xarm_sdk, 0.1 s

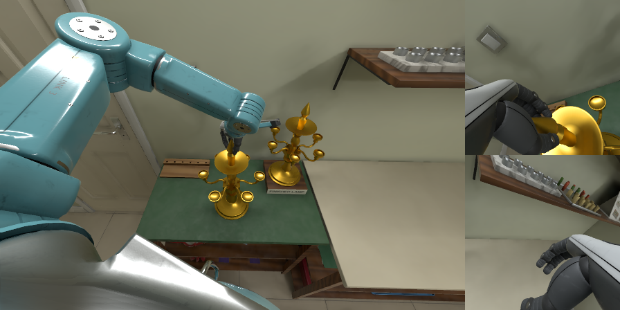R 454 -332 583, 5 12 -99, 91 -41 0, 52, tips 15 13 124, 24 80 125, 6 80 125. L 469 216 383, 0 0 -100, -61 -79 0, 23, tips 16 -27 124, 25 -65 125, 6 -66 125. Base. Camera 91 34 783, 63 30 -72, 43 -90 0
right.set_servo_cartesian([454.4, -332.4, 583.3, 179.9, -7.6, 65.8])
right.set_gripper_position(464)
right.move_thumb(15.3, 12.9, 124.4)
right.move_index(24.1, 80.4, 125.3)
right.move_middle(5.9, 80.0, 125.2)
left.set_servo_cartesian([468.9, 215.8, 382.7, -179.9, 0.0, -37.7])
left.set_gripper_position(207)
left.move_thumb(15.8, -27.0, 124.0)
left.move_index(24.7, -64.9, 125.1)
left.move_middle(6.2, -66.0, 124.7)
base.move(0.0, 0.0, 0.0)

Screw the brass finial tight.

right.set_servo_cartesian([454.7, -332.1, 583.3, 179.9, -7.5, 65.8])
right.set_gripper_position(463)
right.move_thumb(15.4, 12.8, 124.4)
right.move_index(24.1, 80.6, 125.3)
right.move_middle(5.9, 79.6, 125.1)
left.set_servo_cartesian([469.8, 216.0, 382.8, -179.9, 0.0, -66.0])
left.set_gripper_position(78)
left.move_thumb(18.6, -59.7, 110.7)
left.move_index(21.7, -47.9, 119.2)
left.move_middle(5.6, -49.6, 117.8)
base.move(-0.2, 0.2, 0.0)
